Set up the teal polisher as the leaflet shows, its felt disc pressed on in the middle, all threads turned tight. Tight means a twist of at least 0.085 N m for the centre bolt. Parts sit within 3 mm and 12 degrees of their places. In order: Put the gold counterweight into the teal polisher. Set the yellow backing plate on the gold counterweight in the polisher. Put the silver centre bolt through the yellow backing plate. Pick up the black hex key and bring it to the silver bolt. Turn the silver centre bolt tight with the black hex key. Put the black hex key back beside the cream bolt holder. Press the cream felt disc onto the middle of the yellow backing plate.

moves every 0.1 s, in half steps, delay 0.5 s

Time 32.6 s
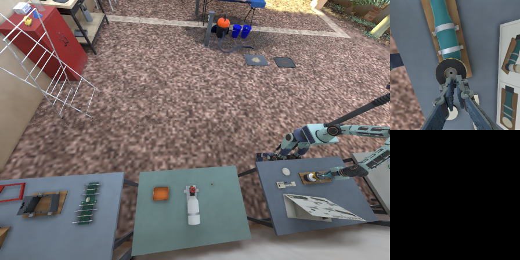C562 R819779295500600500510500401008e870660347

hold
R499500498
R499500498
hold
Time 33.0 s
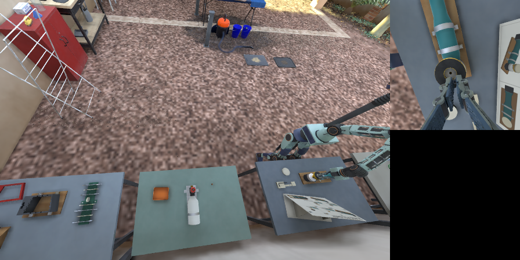C562 R819779294500600500510500401008e870661347

hold
R500498500
R500496500
R500496500
R500496500
R500494500
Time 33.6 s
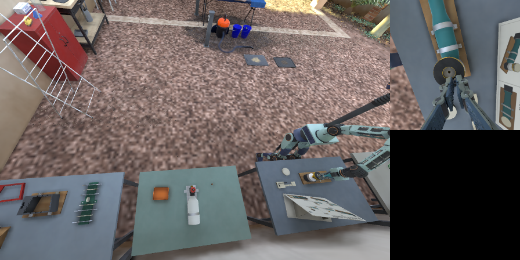C562 R818779294500600500510500401008e870661346

R500492500
R500492500
R499492498
hold
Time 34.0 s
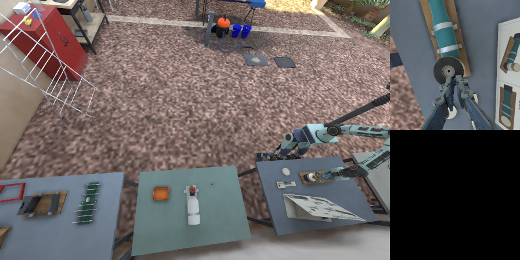C562 R818778294500600500510500401008e870661346

hold
hold
hold
hold
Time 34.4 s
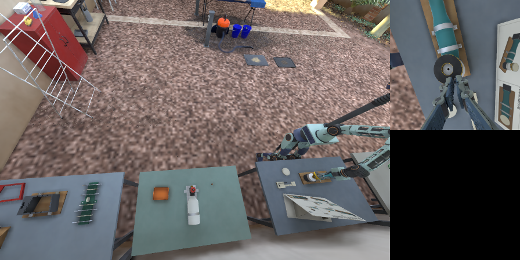C562 R818777294500600500510500401008e870660347

hold
hold
hold
hold
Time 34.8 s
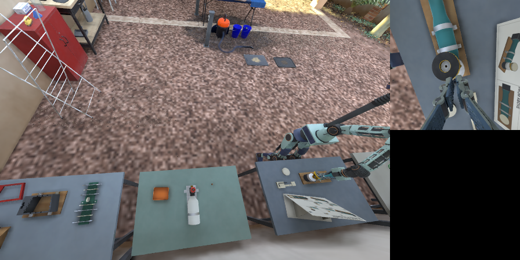C562 R818776293500600500510500401008e870660347

hold
hold
hold
hold
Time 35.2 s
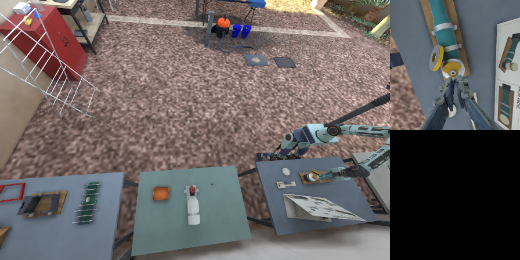C562 R818776293500600500510500401008e870660347

hold
hold
hold
hold
